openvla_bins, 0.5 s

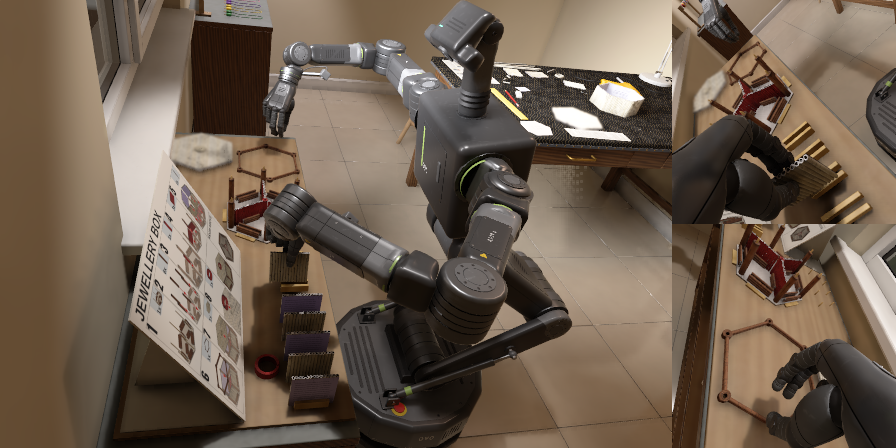R -164 -282 1462, -14 78 61, -34 54 -77, 21, tips 15 29 124, 24 65 125, 6 65 125, -10 41 66, -21 39 60. L -93 69 996, -14 78 60, 7 62 -78, 3, tips 15 -36 124, 24 -54 125, 6 -53 126, -10 -40 60, -21 -40 54. Base. Camera 775, 14 -78 -61

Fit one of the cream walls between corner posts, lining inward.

128 128 129 128 128 128 56 128 128 128 128 128 128 128 128 128 128 128 128 128 128 128 77 73 186 119 169 160 0 128 128 128 128 128 128 128 128 128 128 128 128 128 128 128 128 128 128
